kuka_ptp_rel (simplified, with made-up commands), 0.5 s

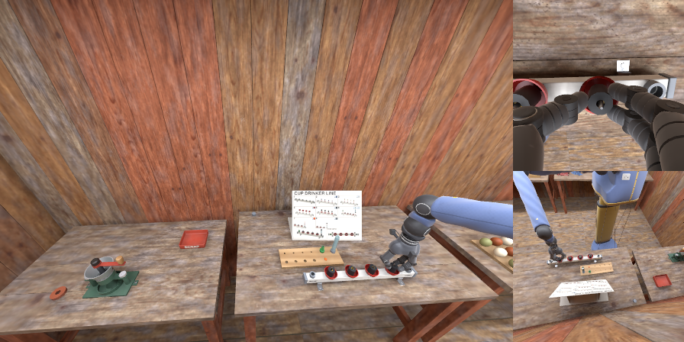R joints 50 93 -76 104 -65 -8 -155, 462 -767 99, 0 -6 -100, -25 -97 6, 22, tips 0 -23 177, 15 21 179, -15 22 179. Torso joints 895. Base. Camera 141 -32 886, 85 -20 -49, -23 -97 -1

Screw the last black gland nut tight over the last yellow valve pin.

PTP_REL {A1 -0.84, A2 -1.38, A3 2.00, A4 -2.45, A5 -3.21, A6 2.37, A7 48.13}
GRIP(4.6)
SET_thumb({thumb_x 0.0, thumb_y 13.0, thumb_z -5.6})
SET_index({index_x 0.0, index_y -8.2, index_z -3.8})
SET_middle({middle_x 0.0, middle_y -11.8, middle_z -4.5})
